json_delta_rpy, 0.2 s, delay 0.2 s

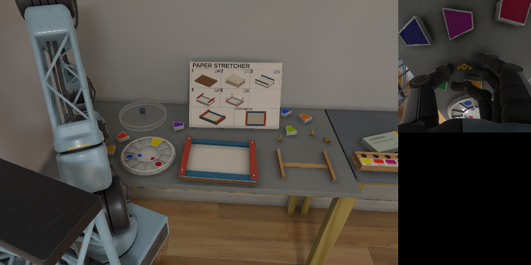R 450 385 31, 0 0 -100, 100 7 0, 43, tips 0 -34 176, 30 32 178, 0 32 178, -30 -20 151. Base. Camera -247 -398 864, 72 32 -62, 40 -92 0

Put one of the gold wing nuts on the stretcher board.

{"arm": {"position": {"x": -0.2, "y": -0.8, "z": -1.2}, "ring": {"ring_x": 0.0, "ring_y": -0.2, "ring_z": -1.3}}}
